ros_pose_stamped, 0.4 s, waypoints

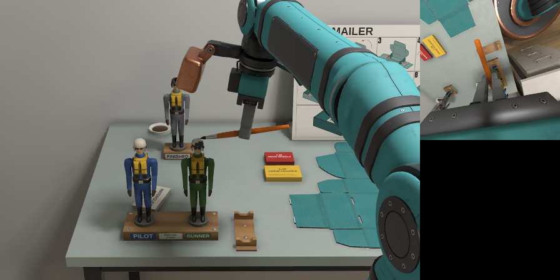R 408 -147 233, 10 9 -99, -65 76 0, 10. Base. Camera -282 534 718, 67 -58 -46, -65 -76 0
pose: {position: {x: 0.4080, y: -0.1466, z: 0.2327}, orientation: {x: -0.349, y: 0.935, z: 0.023, w: 0.064}}
gripper: {position: 0.0096}
base: {forward: 0.0000, left: 0.0000, turn_left: 0.000}

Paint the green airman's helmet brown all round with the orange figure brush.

pose: {position: {x: 0.3802, y: -0.0880, z: 0.2332}, orientation: {x: 0.003, y: 0.998, z: 0.000, w: 0.064}}
gripper: {position: 0.0000}
base: {forward: -0.0001, left: 0.0000, turn_left: 0.000}
